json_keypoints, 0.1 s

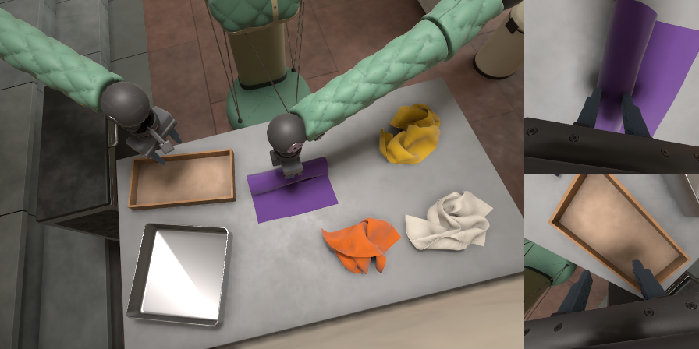R 640 -349 166, 0 0 -100, 71 -70 0, 60. L 728 -45 55, 1 1 -100, 100 1 1, 31. Base. Camera 1028 -109 830, -36 -2 -93, 21 97 -10
{"right": {"points": [639.3, -349.3, 286.3, 611.1, -321.0, 166.2, 668.4, -377.2, 166.3]}, "left": {"points": [727.3, -45.6, 175.2, 753.9, -44.5, 55.5, 702.9, -45.1, 55.0]}, "base": [0.0, 0.0, 0.000]}

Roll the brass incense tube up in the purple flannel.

{"right": {"points": [639.1, -349.3, 286.6, 611.0, -321.0, 166.5, 668.3, -377.2, 166.7]}, "left": {"points": [726.6, -45.2, 169.9, 752.1, -44.1, 49.9, 701.5, -44.7, 49.8]}}
